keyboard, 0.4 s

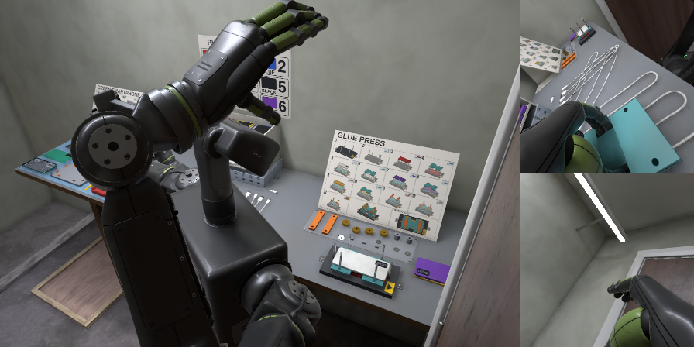R 25 149 441, 72 39 57, 32 -92 22, 96, tips 15 -12 123, 21 106 124, 4 106 125, -13 107 122, -28 104 102. L -348 891 1211, 1 100 -1, -88 2 47, 56, tips 15 -10 125, 24 -82 125, 6 -82 125, -10 -40 66, -22 -39 60. Base. Camera 920, -2 55 83, 100 4 0

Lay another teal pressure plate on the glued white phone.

L> x18 thumb 0 -5 -1 index 0 2 -1 middle 0 3 -1 ring 0 0 -3 little 0 0 -3
